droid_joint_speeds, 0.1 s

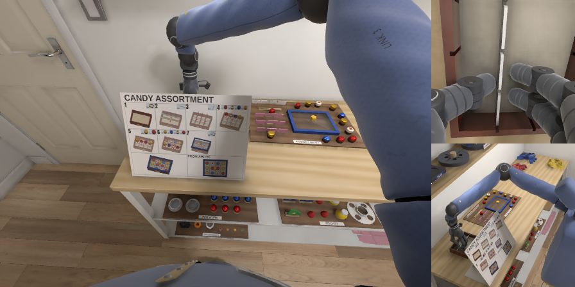R joints 110 -3 -117 77 -69 32 -15, 780 192 36, -12 0 -99, -99 -9 12, 14, tips 0 -20 177, 15 17 178, -15 17 178. Torso joints 519. Base. Camera 135 8 553, 66 8 -75, 11 -99 0

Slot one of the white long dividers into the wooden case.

[0.10, 0.01, 0.05, 0.00, -0.07, 0.09, -0.03, 0.90, 0.000, 0.000, 0.000, 0.000, 0.000, 0.000, 0.000, 0.000, 0.000, 0.000, 0.000, 0.000, 0.00]
